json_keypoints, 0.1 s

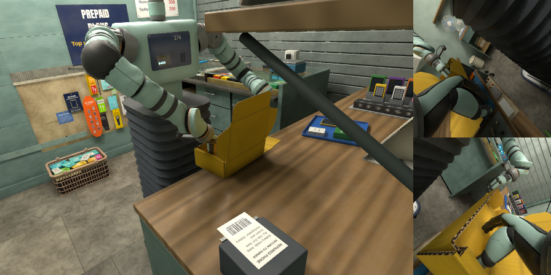R 397 -37 873, 25 4 -97, -9 100 2, 72, tips 9 -4 104, 14 81 105, 3 79 105. L 307 214 856, 21 0 -98, -1 100 0, 9, tips 13 -29 105, 18 -50 105, 4 -51 105. Base. Camera 955 -521 1311, -72 55 -43, 63 78 -6
{"right": {"points": [366.2, -42.4, 989.2, 401.1, -82.8, 872.4, 392.5, 8.3, 874.2], "thumb": [9.2, -3.9, 104.0], "index": [14.1, 81.3, 105.0], "middle": [3.4, 79.2, 105.1]}, "left": {"points": [281.7, 214.2, 973.4, 306.5, 228.4, 856.0, 306.7, 199.6, 856.1], "thumb": [12.6, -28.8, 104.9], "index": [18.2, -49.7, 105.0], "middle": [3.5, -50.6, 105.0]}, "base": [0.0, 0.0, 0.000]}

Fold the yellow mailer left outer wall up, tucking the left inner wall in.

{"right": {"points": [367.4, -44.2, 981.1, 401.1, -76.7, 864.1, 393.5, -0.5, 865.8], "thumb": [13.2, 6.1, 105.0], "index": [17.1, 75.3, 106.0], "middle": [3.4, 77.2, 105.1]}, "left": {"points": [299.2, 218.5, 973.0, 323.9, 232.9, 855.5, 324.3, 204.3, 855.6], "thumb": [12.5, -28.6, 104.9], "middle": [3.8, -50.1, 105.0]}, "base": [0.1, 0.0, 0.000]}
